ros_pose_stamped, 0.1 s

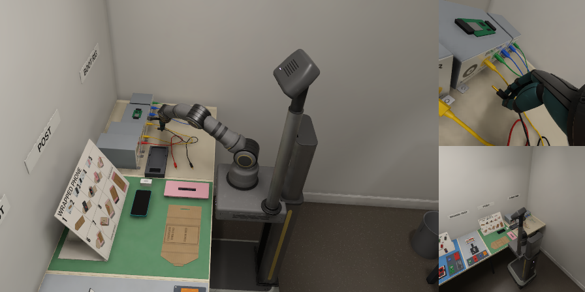R 481 -388 59, 12 0 -99, 0 -100 0, 6, tips 12 29 104, 20 49 106, 5 47 105. Base. Camera 242 1213 1314, -4 -76 -65, -100 -1 8
pose: {position: {x: 0.4811, y: -0.3877, z: 0.0593}, orientation: {x: -0.998, y: 0.000, z: -0.059, w: 0.001}}
gripper: {position: 0.0060}
thumb: {thumb_x: 0.0123, thumb_y: 0.0294, thumb_z: 0.1042}
index: {index_x: 0.0198, index_y: 0.0487, index_z: 0.1057}
middle: {middle_x: 0.0053, middle_y: 0.0472, middle_z: 0.1050}
base: {forward: 0.0000, left: 0.0000, turn_left: 0.000}

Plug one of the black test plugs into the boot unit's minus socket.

pose: {position: {x: 0.4862, y: -0.3876, z: 0.0586}, orientation: {x: -0.999, y: 0.005, z: -0.049, w: 0.000}}
gripper: {position: 0.0000}
thumb: {thumb_x: 0.0146, thumb_y: 0.0424, thumb_z: 0.0996}
index: {index_x: 0.0192, index_y: 0.0421, index_z: 0.1028}
middle: {middle_x: 0.0047, middle_y: 0.0428, middle_z: 0.1026}
base: {forward: 0.0000, left: 0.0001, turn_left: 0.000}
